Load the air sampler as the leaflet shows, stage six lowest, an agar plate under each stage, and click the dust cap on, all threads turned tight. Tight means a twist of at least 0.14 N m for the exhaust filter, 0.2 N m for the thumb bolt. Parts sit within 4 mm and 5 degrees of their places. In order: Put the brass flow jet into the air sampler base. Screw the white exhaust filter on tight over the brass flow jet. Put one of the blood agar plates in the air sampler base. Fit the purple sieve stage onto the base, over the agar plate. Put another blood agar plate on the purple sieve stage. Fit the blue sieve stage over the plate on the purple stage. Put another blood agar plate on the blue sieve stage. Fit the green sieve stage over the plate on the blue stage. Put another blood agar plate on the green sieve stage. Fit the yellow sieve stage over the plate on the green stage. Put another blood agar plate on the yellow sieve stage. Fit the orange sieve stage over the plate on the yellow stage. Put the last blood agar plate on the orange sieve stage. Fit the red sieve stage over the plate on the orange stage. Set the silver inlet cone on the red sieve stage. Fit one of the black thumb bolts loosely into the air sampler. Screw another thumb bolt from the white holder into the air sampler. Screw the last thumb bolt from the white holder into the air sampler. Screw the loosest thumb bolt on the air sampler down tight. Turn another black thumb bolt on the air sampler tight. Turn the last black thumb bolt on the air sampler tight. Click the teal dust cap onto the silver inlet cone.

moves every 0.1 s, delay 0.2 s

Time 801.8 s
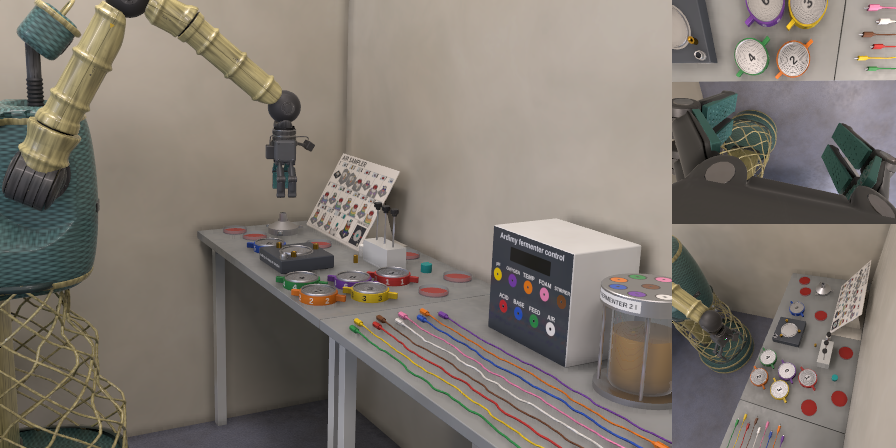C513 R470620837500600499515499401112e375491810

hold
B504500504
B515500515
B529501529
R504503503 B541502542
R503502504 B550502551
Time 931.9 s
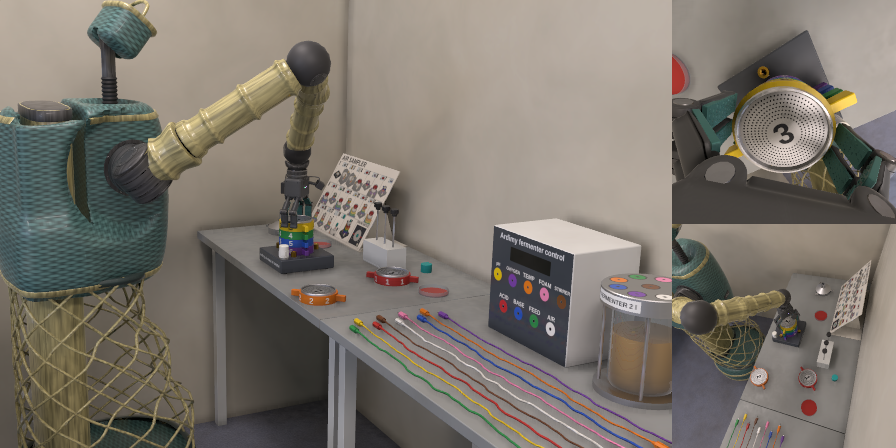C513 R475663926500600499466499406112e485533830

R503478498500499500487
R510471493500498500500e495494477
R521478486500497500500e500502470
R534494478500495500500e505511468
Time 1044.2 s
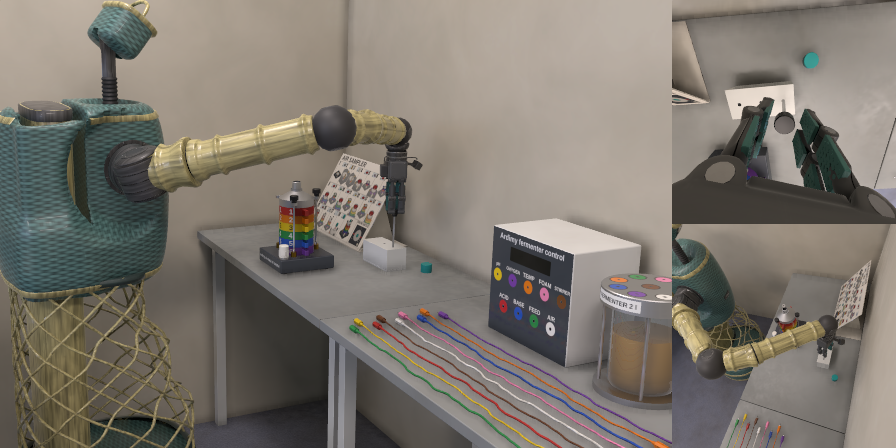C513 R551647920500600499509499400038e502572811

hold
R499499501500500500477
hold
hold
R500500500
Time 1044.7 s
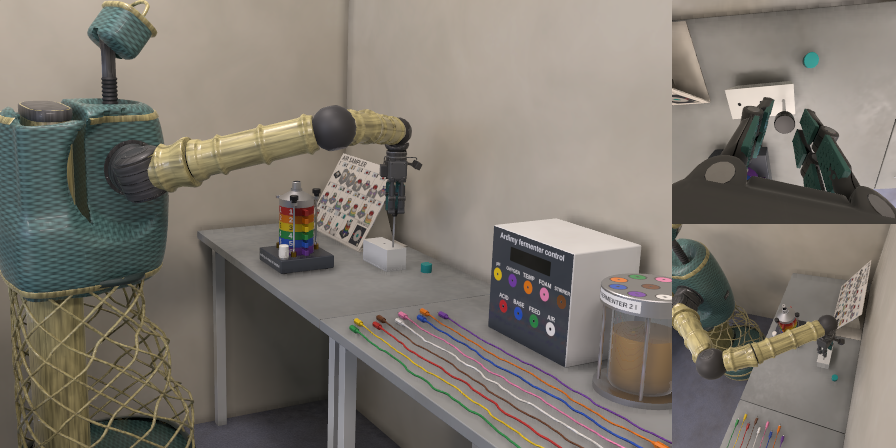C513 R551647920500600499509499400034e502572811

hold
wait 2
R500500500500500499490
hold
hold
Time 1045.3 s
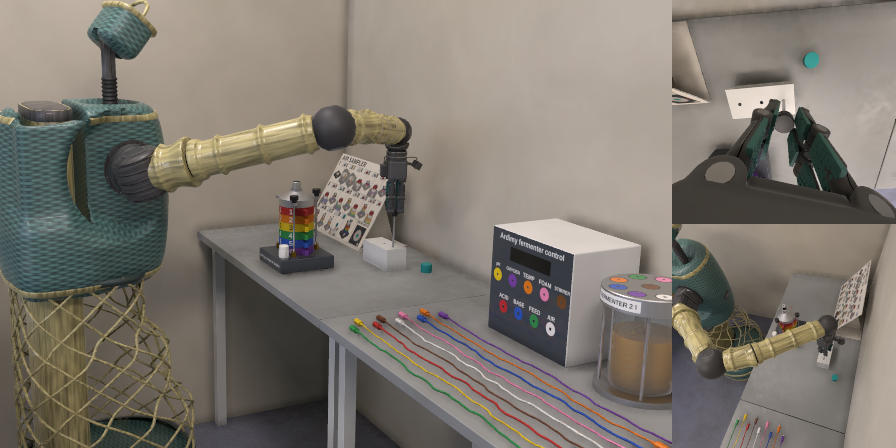C513 R551647920500600499509499400023e502572811

hold
hold
R499491501
R499479500
R499464500e497488500
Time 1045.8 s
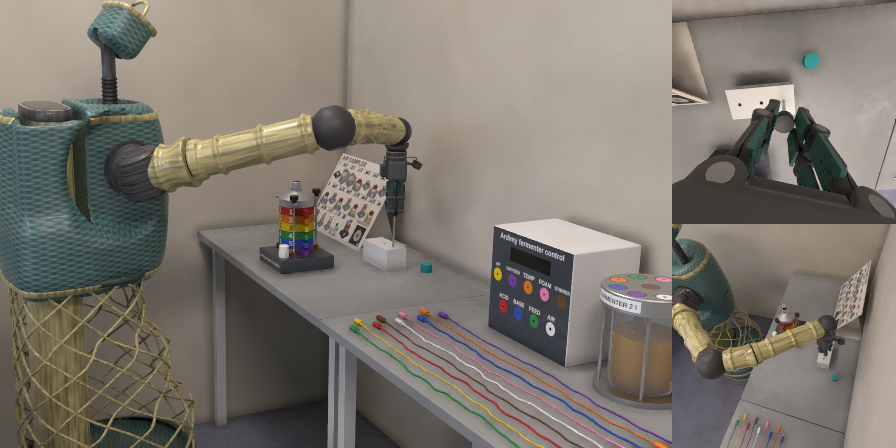C513 R551646920500600499509499400022e502572811

R498455501e495484500
R491452502e493479500
R482452503e493479499
R470458506e492480497
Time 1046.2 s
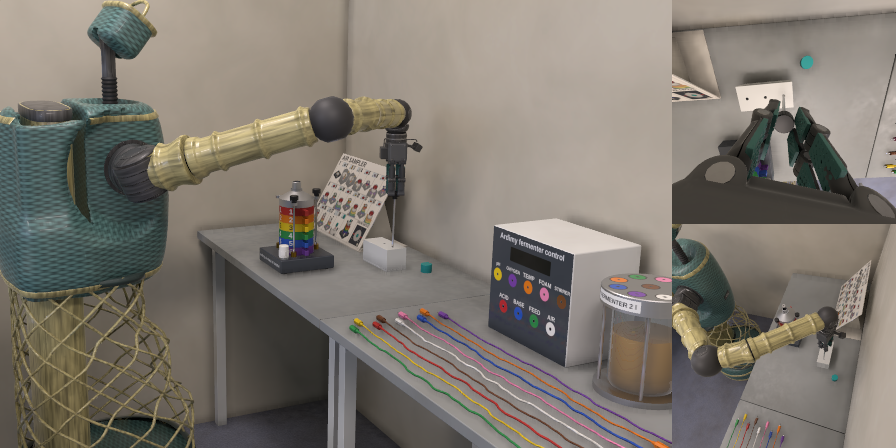C513 R550630920500600499509499400022e500566810

R461465508e492481497
R457468508e492482497
R456467508e492481498
R456468508e491480500
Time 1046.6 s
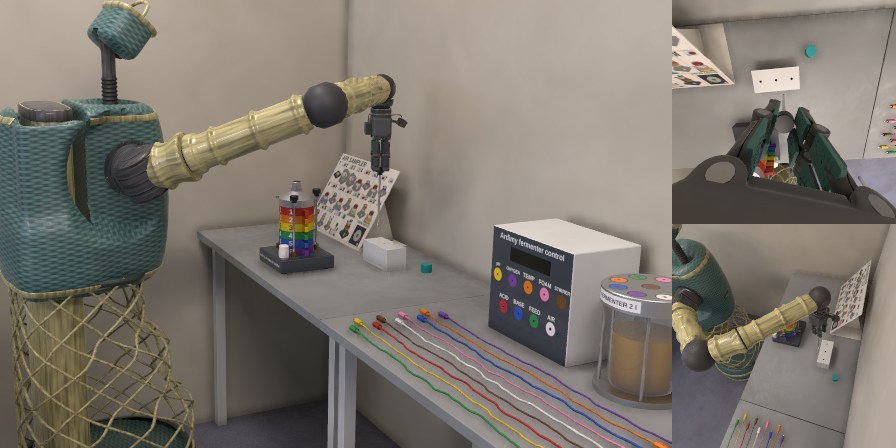C513 R537613922501600499508499400022e496557809

R456468509e491481502
R456468509e491481503
R456468509e491481504
R456469509e490480506
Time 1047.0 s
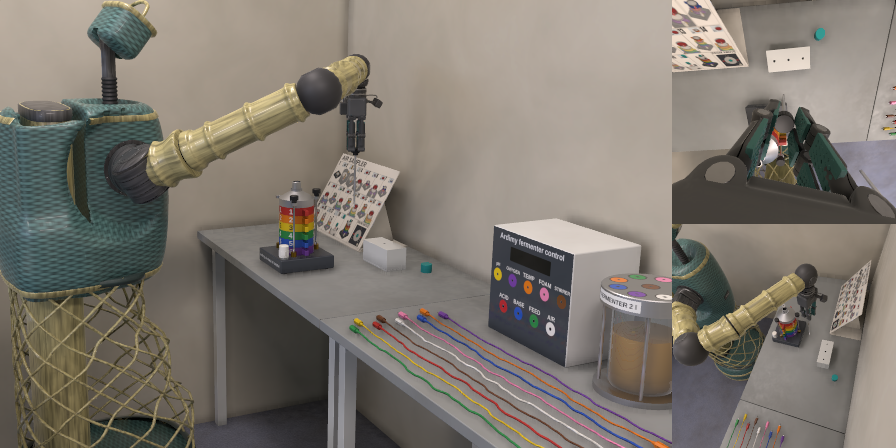C513 R518598926501600499508499400022e492548808

R456469509e489480506
R455471509e489481507
R453474509e489481509
R451479509e490482509
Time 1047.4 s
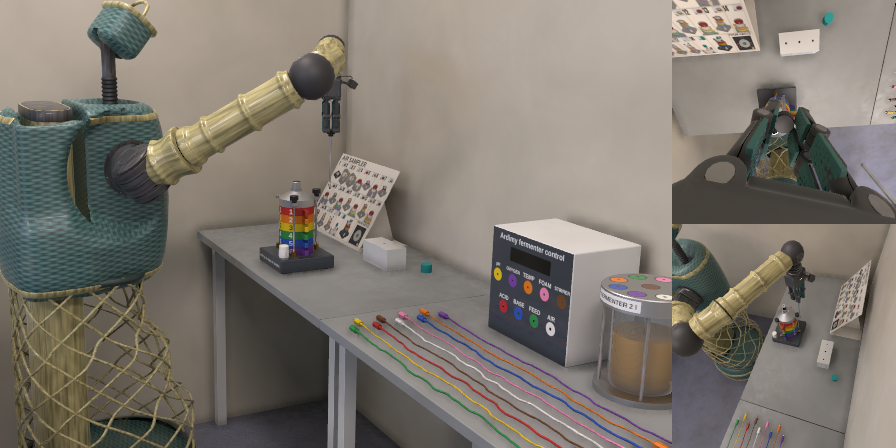C513 R499585930501600500508499400022e488540810

R449486510e490483511
R450499510e492486512
R454512510e496492511
R466522507500500502500e500499510
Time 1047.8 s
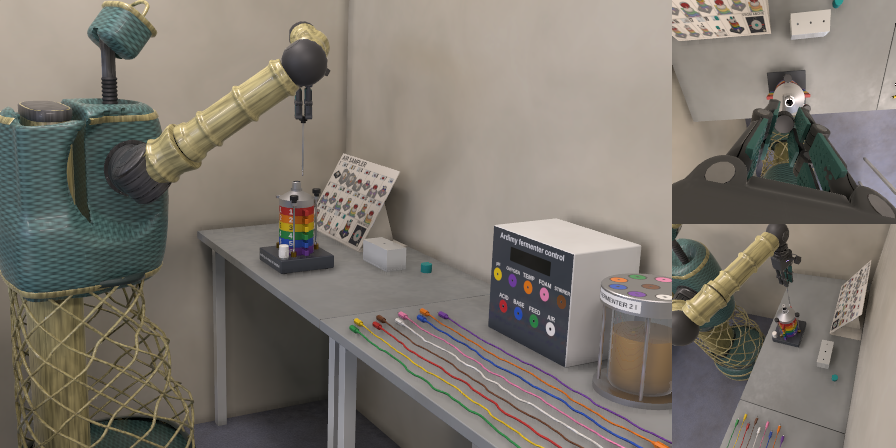C513 R477577934501600499508499400022e483531813

R479526505e503504507
R489521503e504505504
R493514501e503503503
R496507501500500500500e501502502
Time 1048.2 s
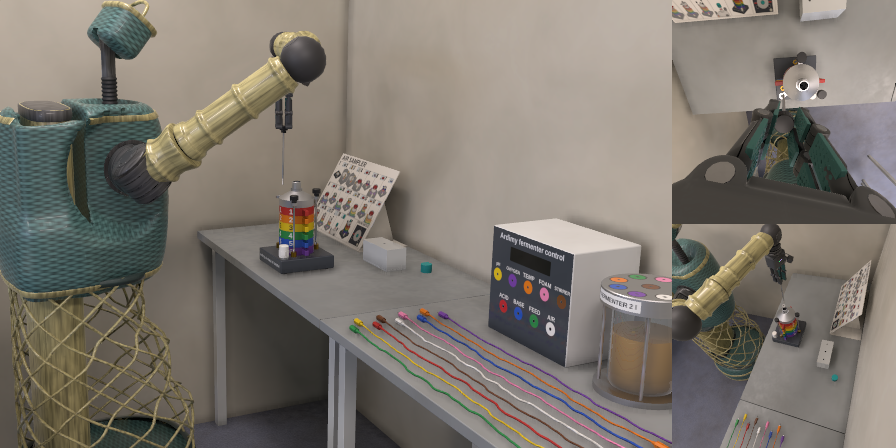C513 R464586936500600499508499400022e482530817

hold
hold
hold
hold
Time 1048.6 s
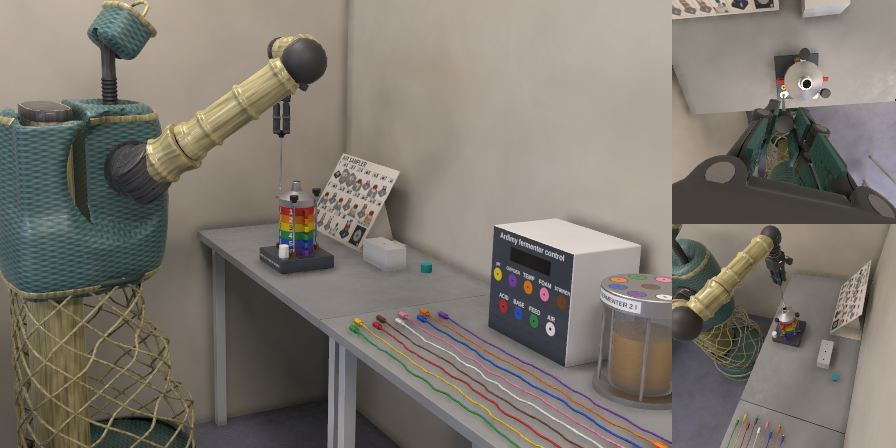C513 R463588937500600499508499400022e483531818

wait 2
R497503499500500499500
R494505499
R494506499500500499500
R496507500
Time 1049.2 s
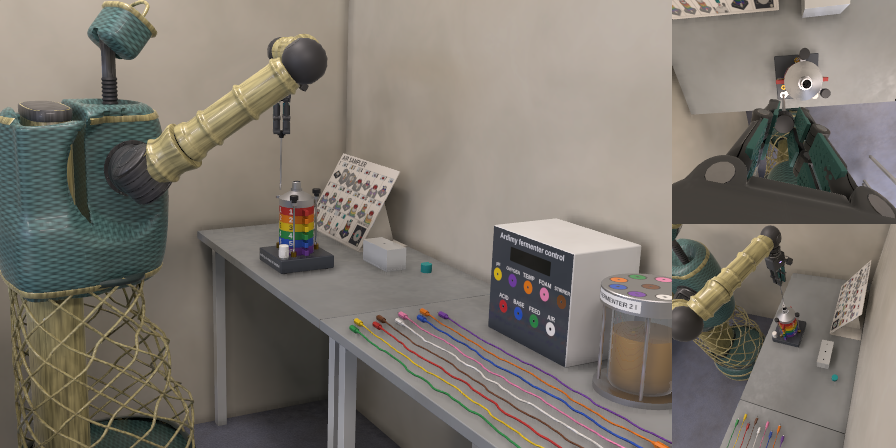C513 R463589937500600499508499400022e483531818

R499508500
R500507500
R500507500
R499506500e503504501
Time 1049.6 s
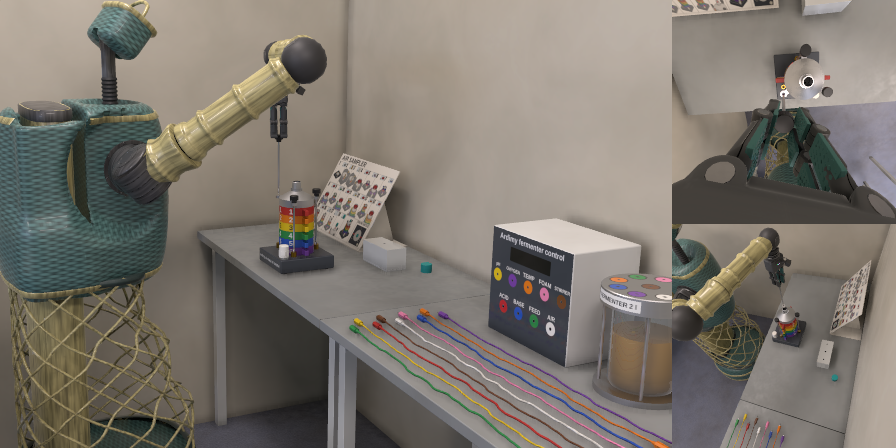C513 R461592936501600499508499400022e483530818

Re503503501
R500501501
hold
hold
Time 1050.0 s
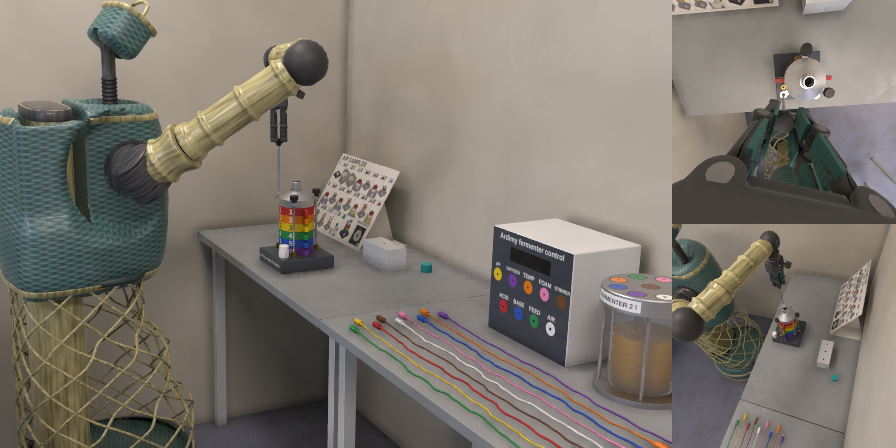C513 R461595936501600499508499400022e484532818

R500508500
R500519500
R500531500e507511503
R500540500e510516504
